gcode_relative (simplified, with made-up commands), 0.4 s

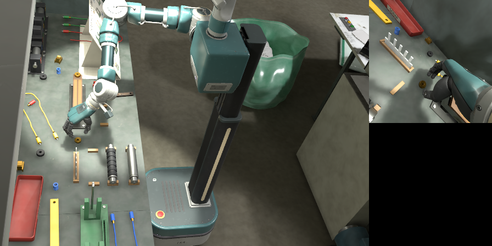R 542 91 57, 0 -1 -100, 97 24 0, 40, tips 15 19 125, 23 74 126, 7 74 125, -10 40 66, -22 40 59. Base. Camera 574 1259 1389, -25 -65 -72, -97 18 18

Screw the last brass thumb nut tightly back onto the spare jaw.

G91 G1 X1.2 Y-0.6 Z-4.1 A0.0 B0.0 C0.0 S40.6
